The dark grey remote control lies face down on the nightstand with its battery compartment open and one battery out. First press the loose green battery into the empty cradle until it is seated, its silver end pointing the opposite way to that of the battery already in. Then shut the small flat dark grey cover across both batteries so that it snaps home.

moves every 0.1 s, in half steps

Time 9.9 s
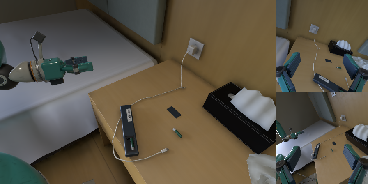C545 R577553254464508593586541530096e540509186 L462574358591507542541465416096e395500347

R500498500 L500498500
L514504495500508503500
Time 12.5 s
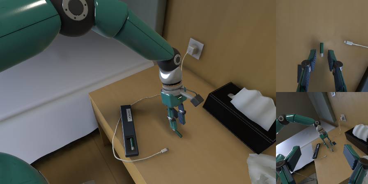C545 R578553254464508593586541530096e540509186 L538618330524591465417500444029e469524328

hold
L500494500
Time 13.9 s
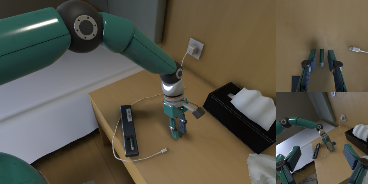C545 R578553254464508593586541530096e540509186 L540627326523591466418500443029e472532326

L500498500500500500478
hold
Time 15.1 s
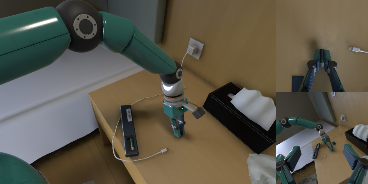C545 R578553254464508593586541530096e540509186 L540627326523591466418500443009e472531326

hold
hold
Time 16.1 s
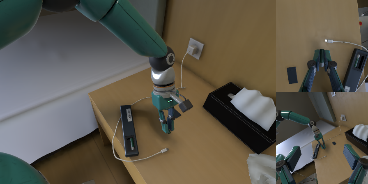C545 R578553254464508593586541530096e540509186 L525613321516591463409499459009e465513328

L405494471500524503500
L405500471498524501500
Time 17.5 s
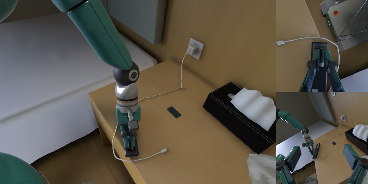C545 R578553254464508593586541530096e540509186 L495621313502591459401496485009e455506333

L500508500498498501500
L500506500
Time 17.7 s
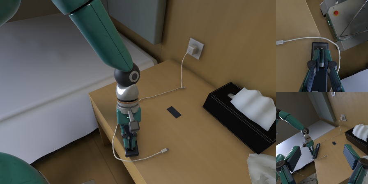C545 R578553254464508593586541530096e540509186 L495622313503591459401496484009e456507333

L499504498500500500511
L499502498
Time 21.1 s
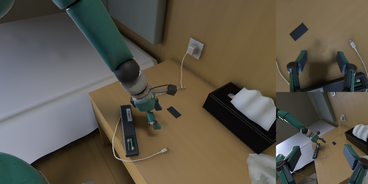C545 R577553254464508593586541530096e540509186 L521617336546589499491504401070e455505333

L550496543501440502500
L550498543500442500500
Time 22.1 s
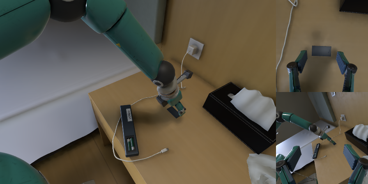C545 R578553254464508593586541530096e540509186 L539620351536590524557500418070e468516326

L500496500500500500500
hold
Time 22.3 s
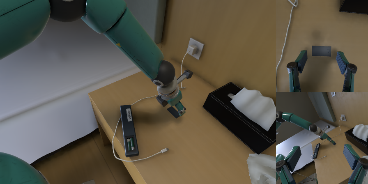C545 R578553254464508593586541530096e540509186 L539620351536590524557500418070e468516326

hold
L508518507
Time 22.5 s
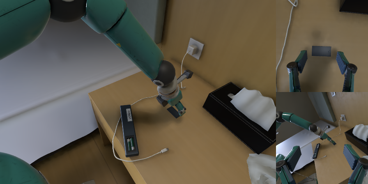C545 R578553254464508593586541530096e540509186 L539620351536590524557500418070e468516326

L514538512
L514540512
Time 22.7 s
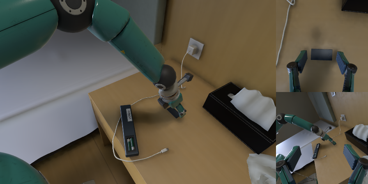C545 R578553254464508593586541530096e540509186 L541626352536590524557500418070e470521326

L509528508
L505512504
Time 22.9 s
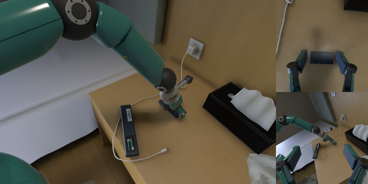C545 R578553254464508593586541530096e540509186 L542628353536590524557500418070e471525326

hold
hold
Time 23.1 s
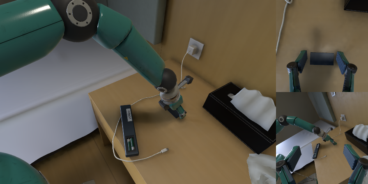C545 R578553254464508593586541530096e540509186 L542629353536590524557500418070e471526326

L499496498501502502483
hold
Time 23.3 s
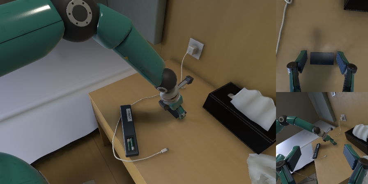C545 R578553254464508593586541530096e540509186 L542628353535590524556500417070e471526326

L500498500500500500500
hold
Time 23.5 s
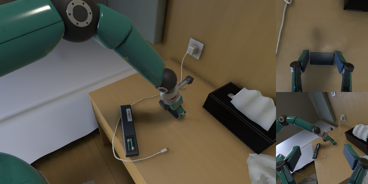C545 R578553254464508593586541530096e540509186 L542628353535590524556500417059e471526326

hold
hold
hold
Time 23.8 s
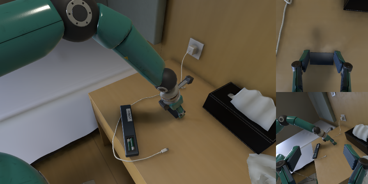C545 R578553254464508593586541530096e540509186 L542628353536590524556500417058e471526326

L499498498500500500494
hold
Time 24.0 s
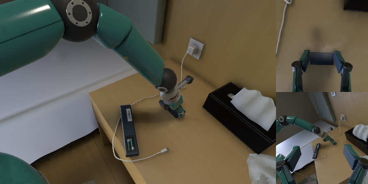C545 R578553254464508593586541530096e540509186 L542628353536590524556500417058e471526326

hold
hold
hold
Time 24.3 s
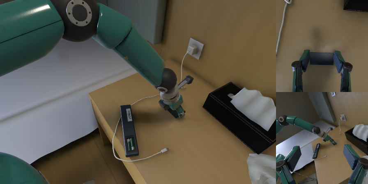C545 R578553254464508593586541530096e540509186 L542628353536590524556500417058e471526326

L496478498
L494456495500504500500
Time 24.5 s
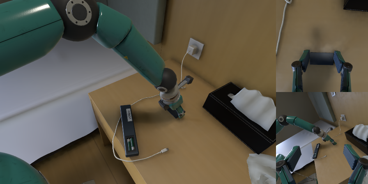C545 R578553254464508593586541530096e540509186 L542627353535590524556500417058e470524326

L482434486500510500500
L465432471500514500500
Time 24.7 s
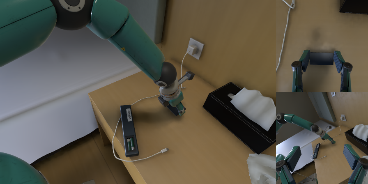C545 R578553254464508593586541530096e540509186 L540621352536590523553500415058e468518326

L446446455500518503500
L429466443500520503500
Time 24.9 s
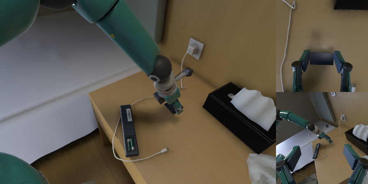C545 R578553254464508593586541530096e540509186 L535615347537590521548500412058e465509326

L422484436498520501500
L418494432497520502500
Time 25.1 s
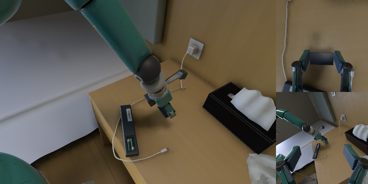C545 R578553254464508593586541530096e540509186 L527613341539590518541501409058e460503326

L418500432498520504500
L416500433500518503500
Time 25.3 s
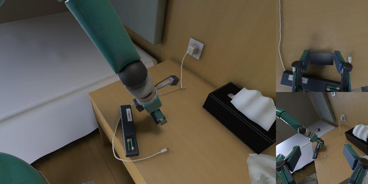C545 R578553254464508593586541530096e540509186 L518613334539591515534501406058e457498326

L416502433500518503500
L420504435498520501500
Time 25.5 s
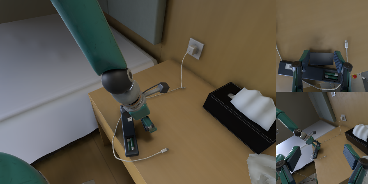C545 R578553254464508593586541530096e540509186 L509613326539591512528501404058e455495326

L427514440498518501500
L436522448500516503500
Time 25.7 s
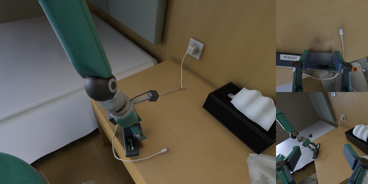C545 R577553254464508593586541530096e540509186 L501614320540591509521501402058e453494327

L453526461500512503500
L471524475498506501500
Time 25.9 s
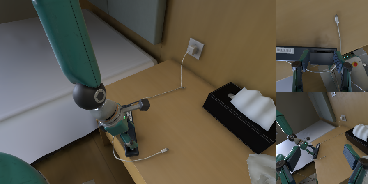C545 R577553254464508593586541530096e540509186 L496617315539592507517501401058e454496328

L485514486
L495502496500502500500
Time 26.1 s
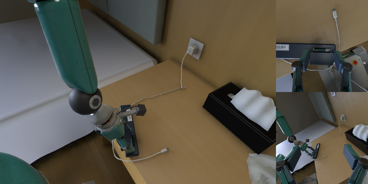C545 R578553254464508593586541530096e540509186 L494619314539592506516500401058e455498328

hold
hold
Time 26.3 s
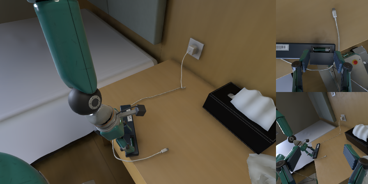C545 R577553254464508593586541530096e540509186 L494619314539592506515500401058e454498328

L510504503502498499500
L518510504
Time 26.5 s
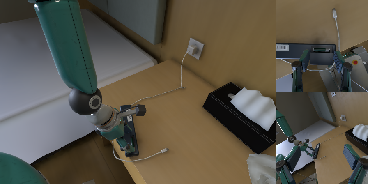C545 R577553254464508593586541530096e540509186 L495620314539592507515501401058e455499328

L518512504502498499500
L512510503
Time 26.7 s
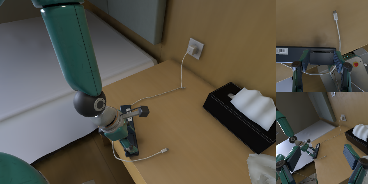C545 R578553254464508593586541530096e540509186 L497621314539592507516501401058e457500328

L506508501502500499500
L502506499502500499510
